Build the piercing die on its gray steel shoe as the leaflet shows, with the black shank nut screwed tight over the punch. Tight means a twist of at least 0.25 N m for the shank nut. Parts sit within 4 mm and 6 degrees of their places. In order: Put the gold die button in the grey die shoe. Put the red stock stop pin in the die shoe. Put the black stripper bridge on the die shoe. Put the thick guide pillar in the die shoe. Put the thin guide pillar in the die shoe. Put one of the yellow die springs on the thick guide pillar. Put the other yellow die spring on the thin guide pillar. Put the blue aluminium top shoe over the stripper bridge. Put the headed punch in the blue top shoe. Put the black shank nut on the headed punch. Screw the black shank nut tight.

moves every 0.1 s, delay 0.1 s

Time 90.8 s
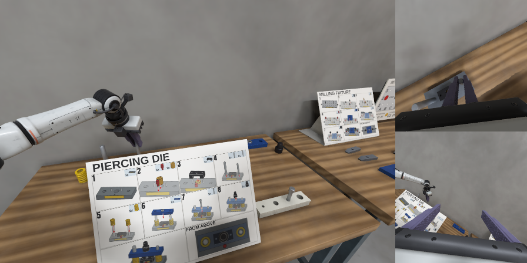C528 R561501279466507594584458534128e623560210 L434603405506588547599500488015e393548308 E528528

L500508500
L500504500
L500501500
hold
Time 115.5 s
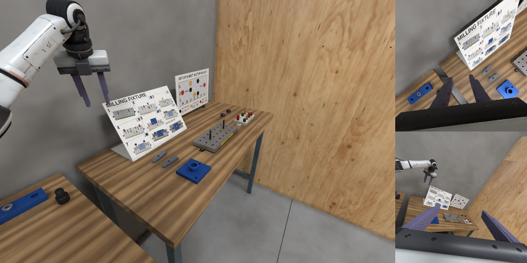C529 R561501279466507594584458534128e624560212 L411550393486594531591500541050e401529313 E528528

R500499497 L502499499
hold
hold
hold
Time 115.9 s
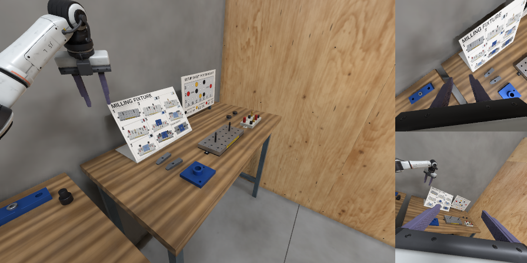C528 R561501279466507594584458534128e623560211 L411550393486594531591500541050e402530314 E528528

hold
hold
hold
hold
L493506498499495500532
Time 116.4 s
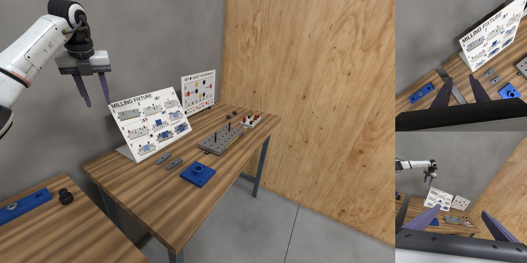C528 R561501279466507594584458534128e623560210 L411550393486594531591500541050e402529313 E528528

L485511495498490499500
L478516493498486499500
L475519491498484499500
L475520490498483498500
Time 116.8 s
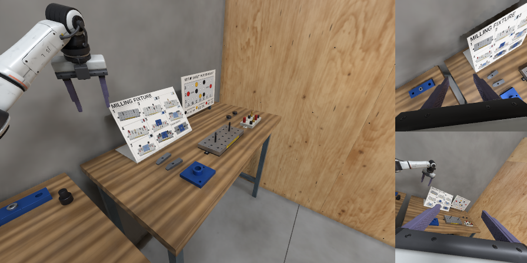C528 R561501279466507594584458534128e623560210 L403557390482595525582500558082e399532312 E528528

L475520490498482498500
L476520489498482498500
L476520489498482498500
L477519488498483498500
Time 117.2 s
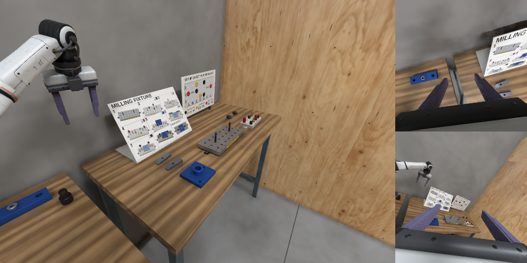C528 R561501279466507594584458534128e623560210 L393564386480596518565500576082e394536309 E528528

L477519488498483497500
L478519488498482497500
L478520487498482497500
L479520486499483497500
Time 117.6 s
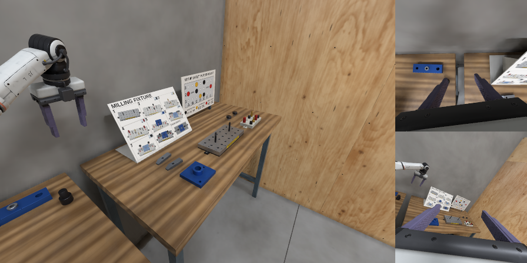C528 R561501279466507594584458534128e623560210 L383573381480598510543500590082e390539306 E528528

L479520486499483498500
L479519486499483498500
L480519486499482497500
L480520485500482497500
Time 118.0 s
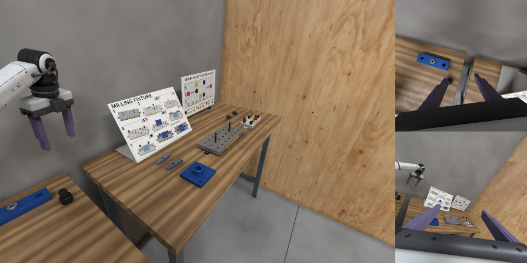C528 R561501279466507594584458534128e623560210 L374582375482598503517500598082e386541301 E528528

L481520484500483497500
L481519484500483497500
L482519484500483497500
L482519484500483497500
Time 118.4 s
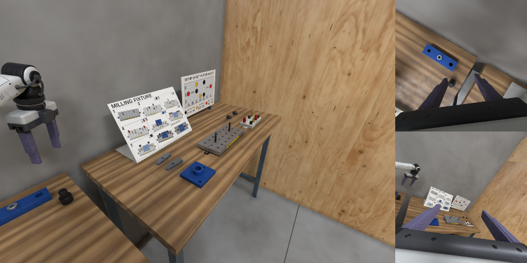C528 R561501279466507594584458534128e623560210 L366590368486599499490500600082e381542295 E528528

L482519483501482497500
L482520482501482497500
L483520482501483497500
L484519482501483497500
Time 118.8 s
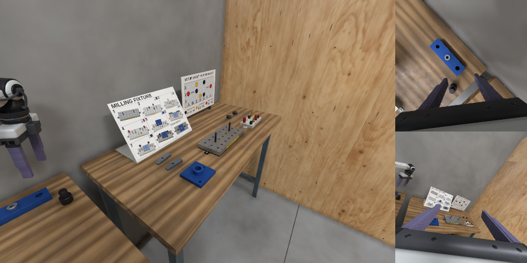C528 R561501279466507594584458534128e623560210 L357600359492600497461500592082e376542288 E528528

L484519482501483497500
L483519481502483497500
L484519481502482497500
L485519481502482498500
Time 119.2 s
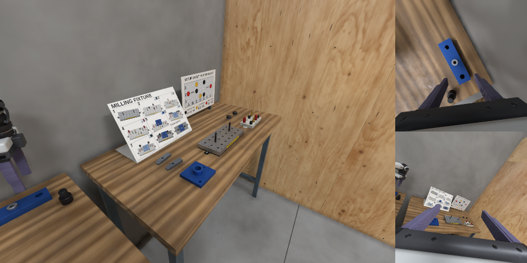C528 R561501279466507594584458534128e623560210 L350609351497600498438500578082e372541280 E528528

L486519482502484498500e492501482
L488515484502487498500e494501485
L491511488501490498500
L495505493
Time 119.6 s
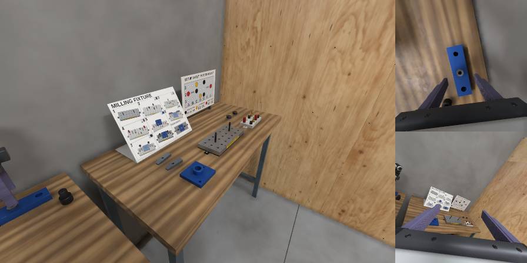C528 R561501279466507594584458534128e623560210 L345615344500600500423500564082e370540274 E528528

L499501498500498500500
hold
hold
L500509500
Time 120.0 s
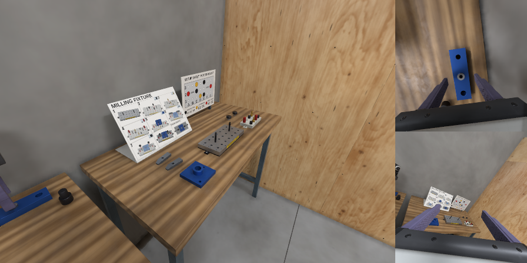C528 R561501279466507594584458534128e623560210 L344616343500600500422500562082e369540273 E528528

L501519500
L501523500
L500523500
L500519500
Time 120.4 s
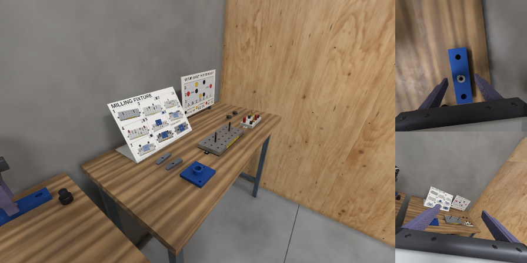C528 R561501279466507594584458534128e623560210 L344624343500600500422500562082e370541275 E528528

L500513500
L500507500
hold
hold
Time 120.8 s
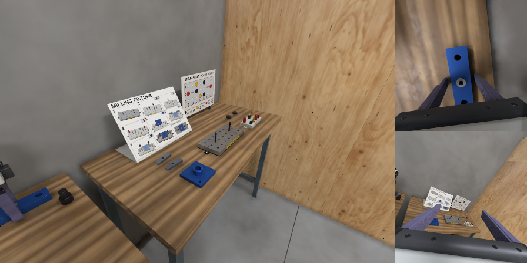C528 R561501279466507594584458534128e623560210 L344629343500600500422500562082e370541276 E528528

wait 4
L501500500
hold
hold
hold
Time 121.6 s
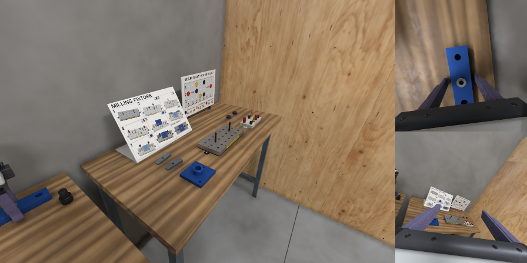C528 R561501279466507594584458534128e623560210 L345629343500600500422500562082e370541276 E528528

L500500500500500500460
L500500500500500500460
L500500500500500500460
hold
L500500500500500500460
L500500500500500500460
L500500500500500500490
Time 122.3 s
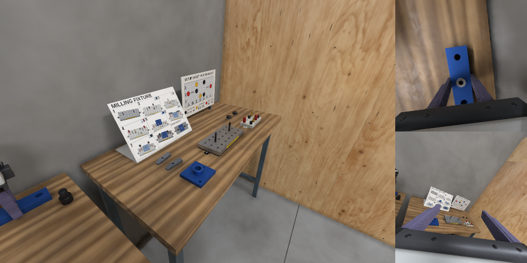C528 R561501279466507594584458534128e623560210 L345629344500600500422500562056e370541276 E528528

L500500500500500500490
L500493500500500500490
L500480500
L502467501500503500500
L508459503501508500500
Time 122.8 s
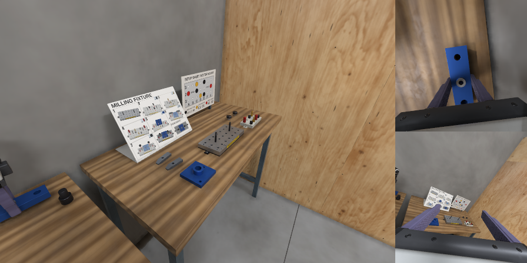C528 R561501279466507594584458534128e624560210 L345621343500600499423500564056e370540274 E528528

L513463506501513500500
L515473507500516500500e500502500
L517480508500518500500
L518483509500519500500
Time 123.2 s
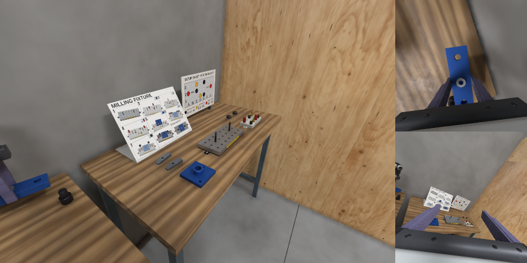C528 R561501279466507594584458534128e624560210 L352608347500600500443500582056e370540273 E528528

L518484508500519500500
L518485508500518500500
L517485508500518499500
L517486508500519499500
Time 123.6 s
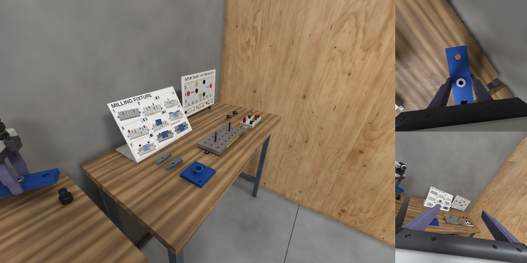C528 R561501279466507594584458534128e623560210 L359602351500600500469500595056e371540276 E528528

L517486508500518500500
L518486508500518500500
L518485507500518500500
L517486508500518500500
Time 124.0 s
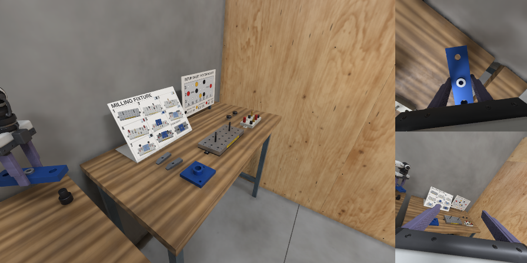C528 R561501279466507594584458534128e623560210 L367597354500600500496500600056e372540280 E528528

L517486508500519500500
L517487508500519500500
L517487507501518500500
L518486507501518500500
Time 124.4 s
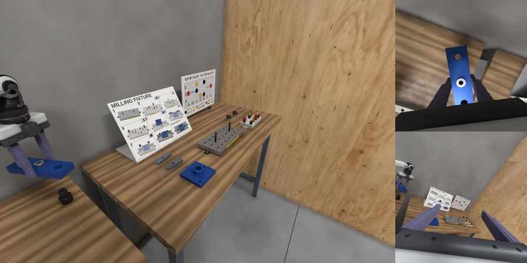C528 R561501279466507594584458534128e623560210 L373593357500600500522500598056e374541284 E528528

L518486508500518500500
L517487508500518500500
L517487508500518500500
L517487507500519500500
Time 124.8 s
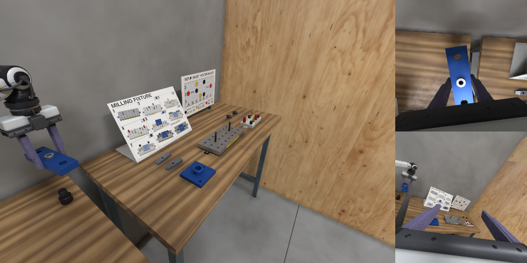C528 R561501279466507594584458534128e623560210 L381588361500600500548500588056e377542289 E528528

L517487508500518500500
L517487508500518500500
L518487508500518500500
L518487507501518500500e509497510
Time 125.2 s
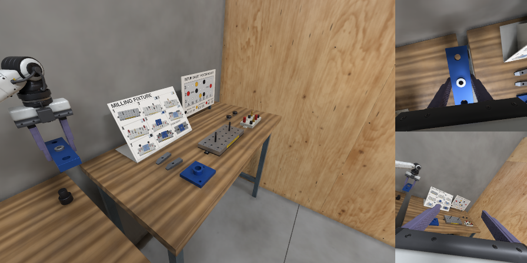C528 R561501279466507594584458534128e623560210 L389583365500600499573501568056e381543295 E528528

L517487507501519500500e509496510
L517487507500519500500e510497511
L517488508500518500500e512497513
L517488508500518500500e511496511
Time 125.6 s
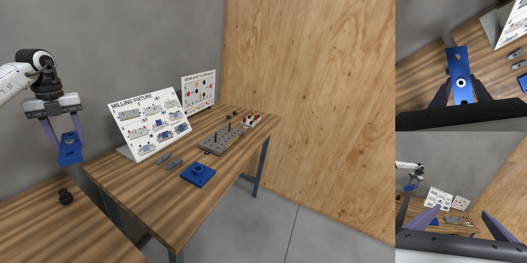C528 R561501279466507594584458534128e623560210 L397578368500600500590500545056e385541300 E528528

L517487508500518500500e511493510
L518487508500518500500e511490510
L518487508501518500500e510489509
L517488507501518500500e509491507
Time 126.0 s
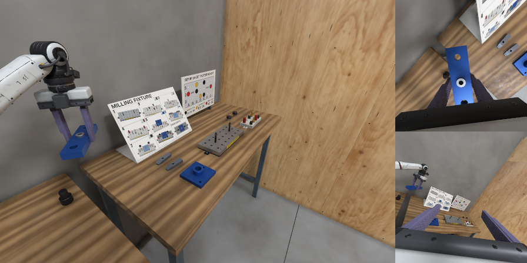C528 R561501279466507594584458534128e623560210 L403575371500600500598500521056e389538304 E528528

L515489506500516500500e510493507
L512490505500513500500e509493507
L508493503500508500500e506496504
Le502497501
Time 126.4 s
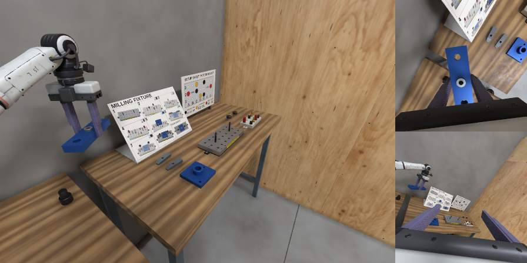C528 R561501279466507594584458534128e623560210 L408571374500600500600500501056e393535307 E528528

L501498500500501500500
L500497500
hold
B496500496
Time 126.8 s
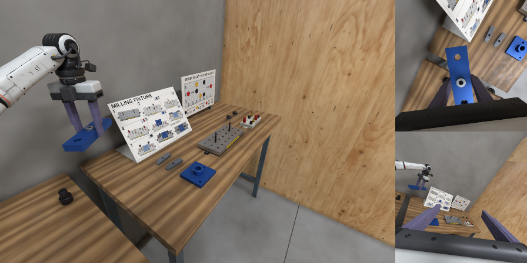C528 R561501279466507594584458534128e623560210 L408571374500600500600500501056e393535307 E528528

B487500486
B474501472
L501496497 B461501459
R500499495 L501496498 B450502448
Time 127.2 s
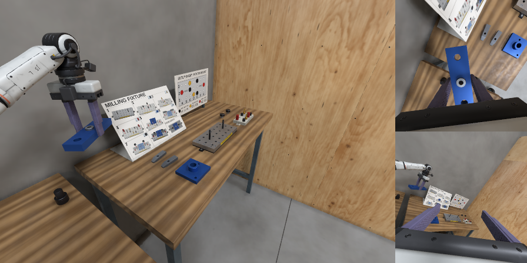C529 R561501279466507594584458534128e624560215 L409571374500600499600500501056e392535308 E528528

L501496499 B443503440
L501497499 B440504435
B440504435
B443503439
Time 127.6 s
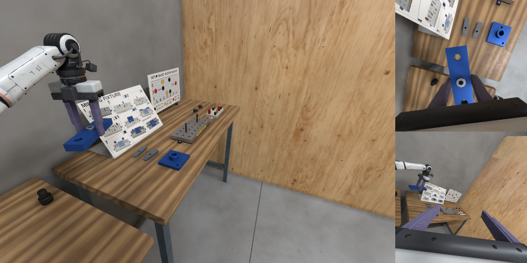C528 R561501279466507594584458534128e623560210 L409571374500600500600500501056e393535308 E528528

B450503446
B460502456
B472501469
L499499501 B485500484
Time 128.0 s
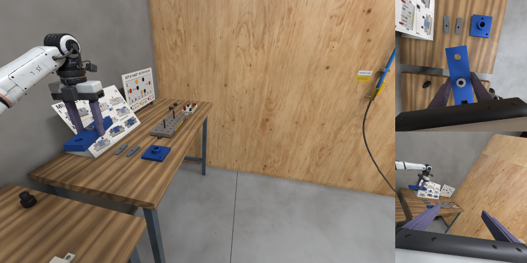C528 R561501279466507594584458533128e624560210 L409571374500600500600500501056e394535308 E528528

R501501503 L499498500 B494500498
B492500511
B482500522
L498497497 B471499532
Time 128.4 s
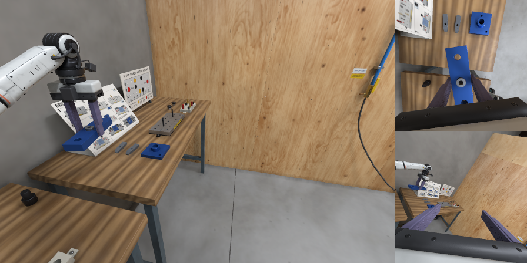C529 R561501279466507594584458534128e624560209 L408571374499600499600501501056e395534309 E528528

R497498495 L497496496 B461498542
B453498551
L499497498 B446497559
R499499498 B440497565
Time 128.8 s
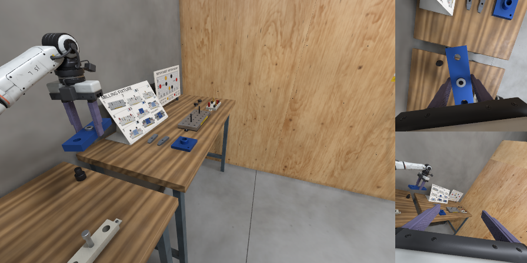C529 R561501279466507594584458534128e623560210 L408571374500600500600500501056e393535307 E528528

B436496570
R500499498 B434496574
L500497499 B433495575
B434495574
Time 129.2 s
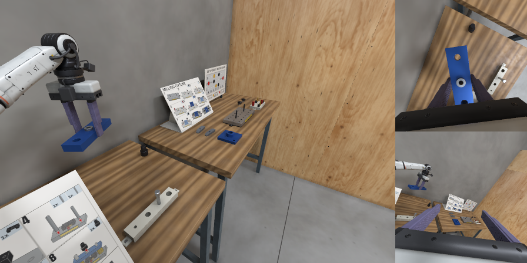C528 R561501279466507594584458534128e625560209 L408571374500600500600500501056e397535313 E528528

B435495572
B438496569
B443497564
B450497557
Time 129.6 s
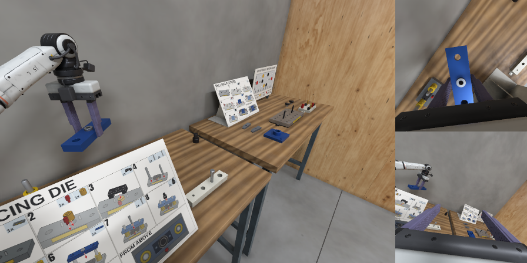C528 R561501279466507594584458534128e624560210 L408571374500600500600500501056e393535307 E528528

B457498548
R503501500 L503497501 B465499539
L503498501 B474499529
B484499518
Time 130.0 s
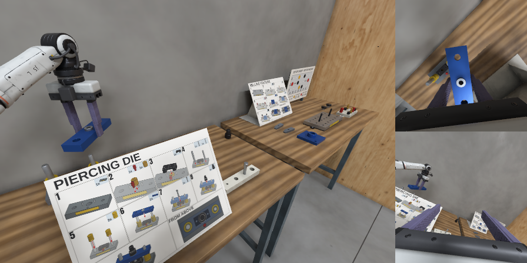C528 R561501279466507594584458533128e624560210 L408571374500600500600500501056e393535307 E528528

R503501500 L503498501
hold
hold
hold
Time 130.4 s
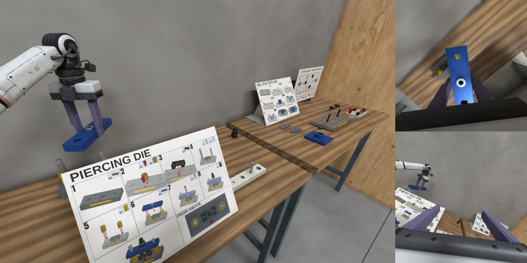C528 R561501279466507594584458534128e623560210 L408571374500600500600500501056e393535307 E528528

hold
hold
hold
L496500501500505500500
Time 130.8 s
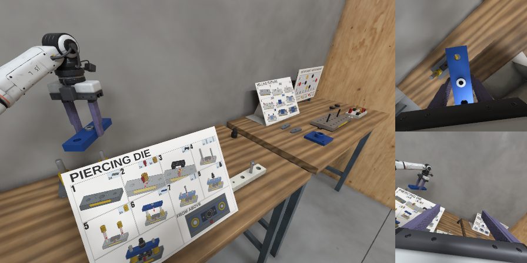C528 R561501279466507594584458534128e623560210 L408571374500600500600500501056e393535307 E528528

L492502501500511500500
L489504502500514500500
L487505503500516500500
L486506504500518500500
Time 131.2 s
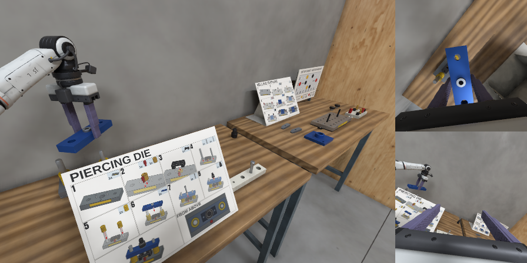C528 R561501279466507594584458534128e623560210 L404574375500600500598500480056e393535307 E528528

L486506504501518500500
L486506503501518501500
L486506503501518501500
L487507503500518500500
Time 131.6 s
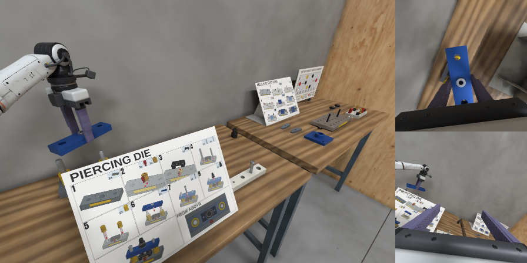C528 R561501279466507594584458534128e623560210 L397578377500600500587500451056e392536306 E528528

L487508503500518500500
L487509504500518500500
L486509503500518500500
L487511503501518500500
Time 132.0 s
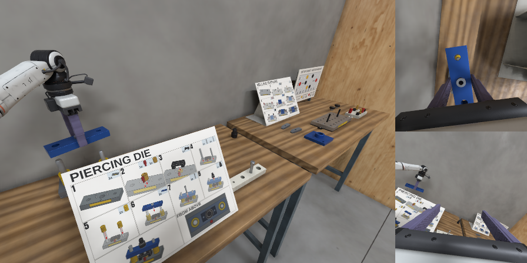C528 R561501279466507594584458534128e623560210 L391582379500600500572500431056e392537307 E528528

L487513503501517500500
L489515503500514500500
L493514502500509500500
L497508500500505501500
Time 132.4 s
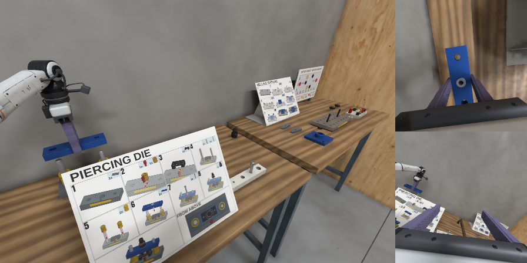C528 R561501279466507594584458534128e623560210 L387590380501600500556500417056e392539306 E528528

L499501499
hold
hold
L501502500
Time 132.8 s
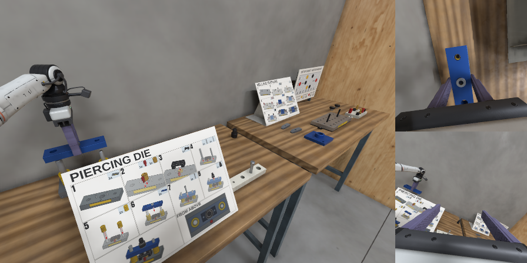C528 R561501279466507594584458534128e623560210 L387591380500600500555500417056e391539306 E528528

L501507500
L501509500
L501507500
L501506499
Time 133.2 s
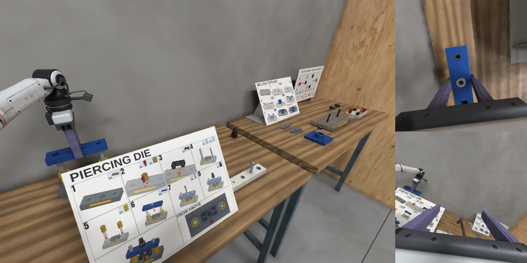C528 R561501279466507594584458534128e623560210 L387595380500600500555500417056e391541306 E528528

L500506499
L500506500
L500506500
hold
